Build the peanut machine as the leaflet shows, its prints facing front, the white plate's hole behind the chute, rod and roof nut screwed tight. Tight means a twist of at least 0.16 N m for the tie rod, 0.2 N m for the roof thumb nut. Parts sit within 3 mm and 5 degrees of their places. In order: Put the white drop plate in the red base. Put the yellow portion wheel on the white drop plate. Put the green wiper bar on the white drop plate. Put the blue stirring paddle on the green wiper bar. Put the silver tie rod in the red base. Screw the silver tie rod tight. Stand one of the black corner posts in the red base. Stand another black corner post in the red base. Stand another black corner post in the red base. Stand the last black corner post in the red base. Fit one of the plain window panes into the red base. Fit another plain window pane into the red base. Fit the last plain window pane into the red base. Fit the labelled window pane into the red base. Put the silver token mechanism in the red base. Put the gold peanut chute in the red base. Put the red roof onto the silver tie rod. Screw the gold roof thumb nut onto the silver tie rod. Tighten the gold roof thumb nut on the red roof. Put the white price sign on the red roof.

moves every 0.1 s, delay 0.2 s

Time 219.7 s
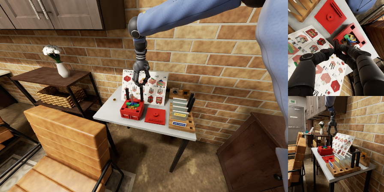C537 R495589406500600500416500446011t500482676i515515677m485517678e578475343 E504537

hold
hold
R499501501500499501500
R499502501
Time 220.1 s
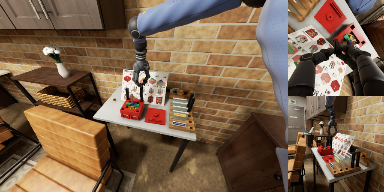C537 R495588406500600500416500446011t500482676i515515677m485517678e578475343 E504537

R499503501500499501500
R498503501
R499503501499499500500
hold
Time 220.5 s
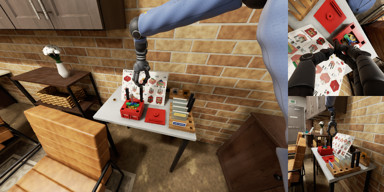C537 R495589406499600500416499445011t500482676i515515677m485517678e580476343 E504537

R499501500
hold
hold
hold
hold
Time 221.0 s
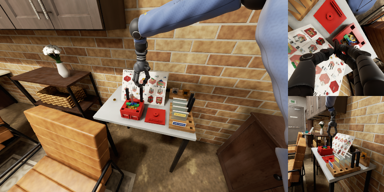C537 R495590406499600499417498445011t500482676i515515677m485517678e579477343 E504537

R499502501
R499504501
R499505501
R499505500501499500500
R499504500
R499504500500500500500
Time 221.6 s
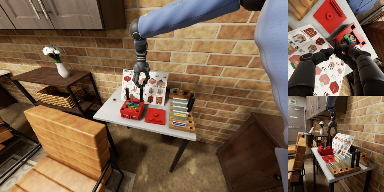C537 R495592407499600499417498444011t500482676i515515677m485517678e580478344 E504537

hold
hold
hold
R498511501
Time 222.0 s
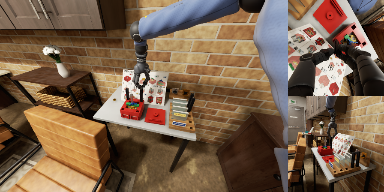C537 R495593407499600499417499444011t500482676i515515677m485517678e580478344 E504537

R498521501
R499524500e508510505
R499520500
R499515500i500493497
